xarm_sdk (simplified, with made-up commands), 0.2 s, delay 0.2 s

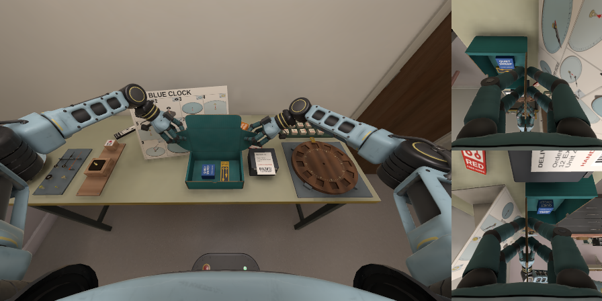R 564 -97 980, 0 74 -67, -100 -1 -1, 0, tips 19 -7 130, 19 6 130, -19 7 130, -19 -7 130. L 564 187 990, 1 -50 -87, 100 1 0, 0, tips 19 7 132, 19 -10 132, -19 -10 132, -19 8 131. Base. Head 0 52. Camera 130 0 1461, 61 0 -79, 0 -100 0
right.set_servo_cartesian([563.6, -97.1, 980.1, -179.4, 48.1, -89.3])
right.set_gripper_position(0)
right.move_thumb(18.6, -6.8, 130.2)
right.move_index(18.6, 6.4, 130.4)
right.move_middle(-18.6, 6.6, 130.1)
right.move_ring(-18.6, -6.8, 130.4)
left.set_servo_cartesian([563.8, 186.7, 989.7, 179.7, 29.9, 90.3])
left.set_gripper_position(2)
left.move_thumb(18.6, 6.9, 131.6)
left.move_index(18.6, -9.6, 131.7)
left.move_middle(-18.6, -9.6, 131.8)
left.move_ring(-18.6, 8.1, 131.3)
base.move(0.0, 0.0, 0.0)
head.move(0.0, 52.0)

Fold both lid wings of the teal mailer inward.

right.set_servo_cartesian([558.0, -96.2, 980.4, -179.6, 48.0, -101.1])
right.set_gripper_position(2)
right.move_thumb(18.6, 7.4, 122.9)
right.move_index(18.6, -15.8, 117.0)
right.move_middle(-18.6, -15.1, 117.1)
right.move_ring(-18.6, 15.2, 118.4)
left.set_servo_cartesian([555.4, 184.7, 989.3, 179.9, 30.1, 102.4])
left.set_gripper_position(0)
left.move_thumb(18.6, -8.8, 122.3)
left.move_index(18.6, 13.4, 118.1)
left.move_middle(-18.6, 13.4, 117.9)
left.move_ring(-18.6, -13.7, 118.6)
base.move(0.1, 0.0, 0.0)
head.move(0.0, 51.8)
